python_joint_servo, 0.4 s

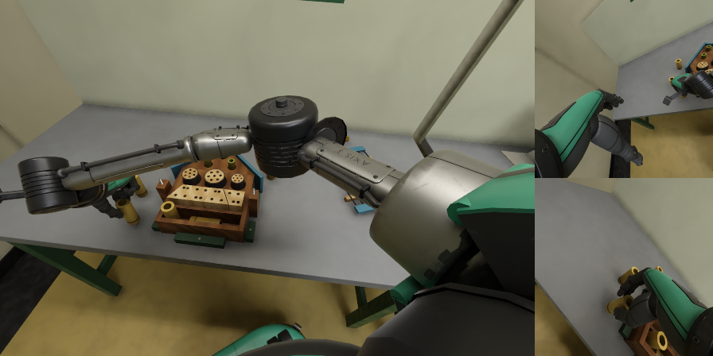R joints 85 -1 -95 77 44 -86 97, 518 115 74, 0 0 -100, 97 -24 0, 23, tips 16 28 125, 24 63 125, 7 68 126, -10 41 64, -21 40 58. L joints 107 85 -61 117 94 -91 24, 410 331 396, 0 0 -100, -99 16 0, 96, tips 15 12 123, 21 -106 124, 4 -106 125, -13 -107 122, -28 -104 102. Torso joints 272. Base. Head -28 43. Camera 114 -39 505, 58 -34 -74, -46 -88 4
right.servo_j([1.483, -0.017, -1.664, 1.345, 0.765, -1.507, 1.691])
right.gripper.move(0.023)
right.move_thumb(0.016, 0.028, 0.125)
right.move_index(0.024, 0.063, 0.125)
right.move_middle(0.007, 0.068, 0.126)
right.move_ring(-0.010, 0.041, 0.064)
right.move_little(-0.021, 0.040, 0.058)
left.servo_j([1.866, 1.476, -1.069, 2.040, 1.647, -1.591, 0.427])
left.gripper.move(0.096)
left.move_thumb(0.015, 0.012, 0.123)
left.move_index(0.021, -0.106, 0.124)
left.move_middle(0.004, -0.106, 0.125)
left.move_ring(-0.013, -0.107, 0.122)
left.move_little(-0.028, -0.104, 0.102)
torso.move(0.272)
base.move(0.000, 0.000, 0.000)
head.move(-0.486, 0.750)

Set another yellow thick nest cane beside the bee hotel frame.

right.servo_j([1.435, -0.051, -1.650, 1.303, 0.703, -1.545, 1.658])
right.gripper.move(0.020)
right.move_thumb(0.015, 0.030, 0.124)
right.move_index(0.023, 0.063, 0.125)
right.move_middle(0.007, 0.067, 0.125)
right.move_little(-0.021, 0.039, 0.059)
left.servo_j([1.865, 1.477, -1.070, 2.042, 1.646, -1.590, 0.428])
